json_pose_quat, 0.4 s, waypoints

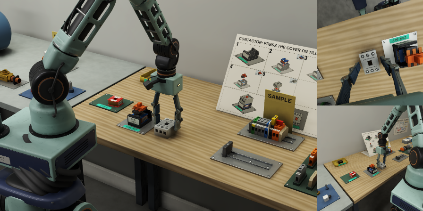R 404 -192 824, 0 0 -100, 13 99 0, 74. Base. Camera -1058 -928 1713, 79 42 -45, 46 -89 -2
{"arm": {"position": [0.404, -0.192, 0.824], "rotation": [0.001, -0.066, -0.998, 0.001], "gripper": 0.074}, "base": [0.000, 0.000, 0.000]}

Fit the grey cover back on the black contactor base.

{"arm": {"position": [0.404, -0.192, 0.807], "rotation": [-0.001, -0.067, -0.998, 0.002]}}
